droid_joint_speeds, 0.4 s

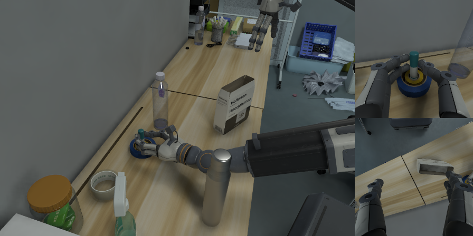R joints -19 112 193 0 -112 -71, 588 18 304, 0 0 -100, 0 100 0, 126, tips 0 -75 146, 12 74 147, -12 74 147. L joints 27 66 150 120 -28 -39, 756 420 58, 99 5 -14, 4 -100 -4, 16, tips 0 17 146, 12 -17 147, -12 -15 147. Torso joints 462. Camera 278 878 628, 48 -64 -60, -78 -62 3

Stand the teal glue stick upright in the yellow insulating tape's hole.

[0.00, 0.00, 0.000, 0.00, 0.00, 0.00, 0.00, 0.000, 0.000, 0.000, 0.000, 0.000, 0.000, 0.000, 0.000, 0.000, 0.00, 0.00, 0.000, 0.00, 0.00, 0.00, 0.71, 0.000, 0.027, 0.000, 0.000, -0.020, 0.000, 0.000, -0.026, 0.000, 0.000]
